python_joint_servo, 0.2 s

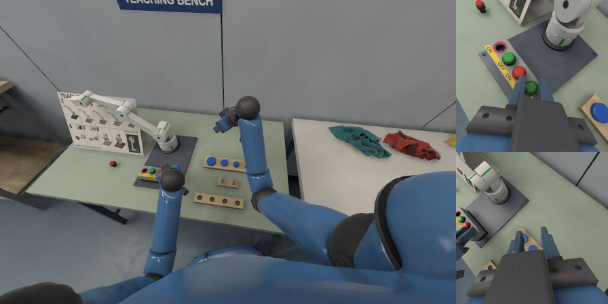R joints -9 28 117 15 -109 -16, 606 -77 1018, 52 33 -78, 56 -83 3, 36. L joints -18 -2 124 -29 -87 36, 521 187 871, 64 31 -71, 43 -90 0, 27. Torso joints 590. Base. Camera 102 -14 1507, 59 -11 -80, -19 -98 0
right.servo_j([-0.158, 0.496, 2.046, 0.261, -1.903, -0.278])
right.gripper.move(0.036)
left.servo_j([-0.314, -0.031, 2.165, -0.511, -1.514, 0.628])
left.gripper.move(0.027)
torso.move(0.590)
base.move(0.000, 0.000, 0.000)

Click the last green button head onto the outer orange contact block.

right.servo_j([-0.157, 0.498, 2.041, 0.261, -1.901, -0.278])
left.servo_j([-0.308, -0.031, 2.151, -0.503, -1.504, 0.629])
left.gripper.move(0.000)
